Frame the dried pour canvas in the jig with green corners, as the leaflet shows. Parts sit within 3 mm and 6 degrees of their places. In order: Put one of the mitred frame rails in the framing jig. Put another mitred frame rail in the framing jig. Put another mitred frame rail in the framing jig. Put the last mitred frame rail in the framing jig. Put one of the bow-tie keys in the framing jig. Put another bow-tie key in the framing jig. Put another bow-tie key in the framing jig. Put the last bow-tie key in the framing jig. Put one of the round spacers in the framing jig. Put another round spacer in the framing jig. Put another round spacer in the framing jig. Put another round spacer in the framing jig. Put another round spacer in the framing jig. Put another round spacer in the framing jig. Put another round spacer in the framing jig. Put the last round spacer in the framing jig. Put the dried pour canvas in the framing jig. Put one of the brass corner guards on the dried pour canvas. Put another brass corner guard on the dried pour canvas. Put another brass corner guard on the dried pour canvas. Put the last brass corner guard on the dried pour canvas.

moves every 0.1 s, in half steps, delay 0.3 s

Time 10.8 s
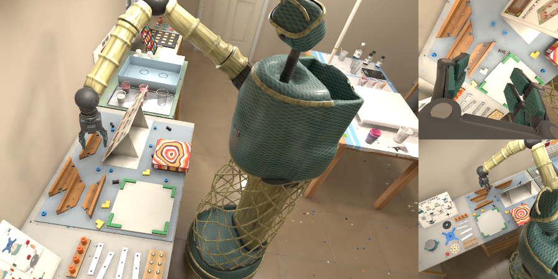C542 R408732483500600500595500531072e459604567

R483530534500506500491
R472544556500510500500
R464556572500512500495
R460564581500512500500e486536536
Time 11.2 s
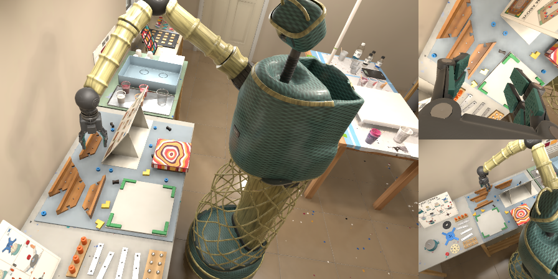C542 R408733484500600500595500530071e459604568

R459566583500512500495e487538535
R459566583500514500500e488542537
R459566583500514500495e488544537
R458566585499514502500
